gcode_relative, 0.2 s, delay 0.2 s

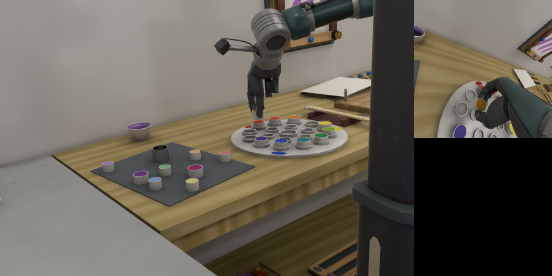R 473 -104 80, 0 1 -100, 93 -37 0, 23, tips 15 28 124, 24 66 125, 7 66 126, -10 43 55, -22 42 51. Base. Camera -470 439 372, 87 -37 -31, -41 -91 -7

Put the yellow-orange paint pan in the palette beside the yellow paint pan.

G91 G1 X1.9 Y-44.5 Z-3.3 A-0.3 B0.0 C-2.0 S8.9
